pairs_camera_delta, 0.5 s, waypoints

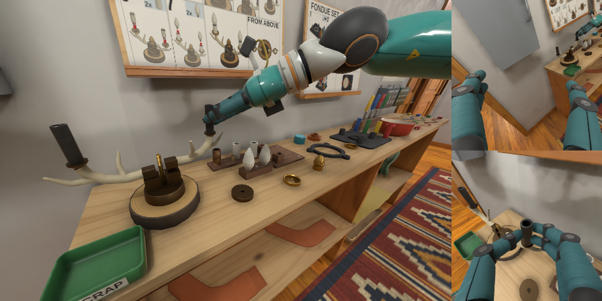R -28 -71 314, -82 31 48, 35 -40 85, 10, tips 0 -14 144, 12 14 146, -12 13 146. L -416 30 -268, -6 -22 97, 91 38 14, 126, tips 0 75 145, 12 -74 147, -12 -74 147. Base. Head -29 25. Camera 1071, 0 -91 -42

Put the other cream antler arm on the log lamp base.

R: position x=+0 y=+10 z=+5 rotation rx=+0.0 ry=+0.0 rz=+0.1 grip=-10 thumb thumb_x=+0 thumb_y=+24 thumb_z=-13 index index_x=+0 index_y=-19 index_z=-9 middle middle_x=+0 middle_y=-19 middle_z=-9 | base forward=+0 left=+0 turn_left=+0.0
